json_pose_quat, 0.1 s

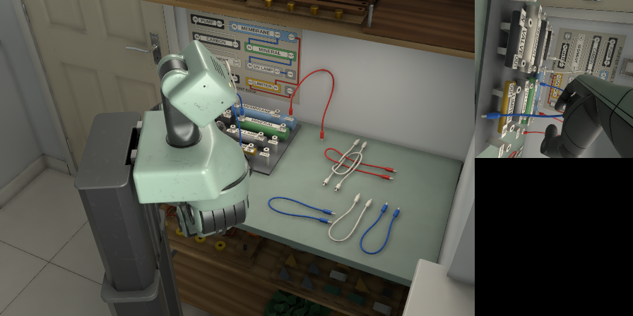R 87 660 191, 86 4 -51, -4 100 0, 19, tips 22 30 129, 23 83 130, 8 53 90, -13 48 80. Base. Camera 136 -784 1249, -1 76 -65, 100 -3 -4
{"arm": {"position": [0.087, 0.660, 0.191], "rotation": [0.497, -0.020, 0.867, 0.010], "gripper": 0.019, "thumb": [0.022, 0.030, 0.129], "index": [0.023, 0.083, 0.130], "middle": [0.008, 0.053, 0.090], "ring": [-0.013, 0.048, 0.080]}, "base": [0.000, 0.000, 0.000]}

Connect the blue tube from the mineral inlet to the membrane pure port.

{"arm": {"position": [0.084, 0.656, 0.173], "rotation": [0.499, -0.019, 0.866, 0.009], "gripper": 0.020, "index": [0.023, 0.084, 0.130], "ring": [-0.013, 0.048, 0.079]}}
